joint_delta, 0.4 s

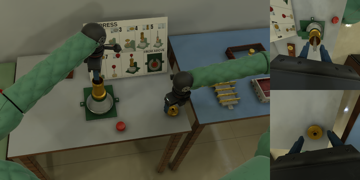R joints 109 63 -113 135 -89 80 -107, 543 -259 47, 0 0 -100, -4 -100 0, 80. L joints 108 31 -90 100 106 -96 -52, 744 39 262, 0 0 -100, -85 53 0, 36. Torso joints 461. Camera 139 275 1085, 46 -33 -82, -51 -86 6

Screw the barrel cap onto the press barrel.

R478496486498469481507500 L547513517480544457566500
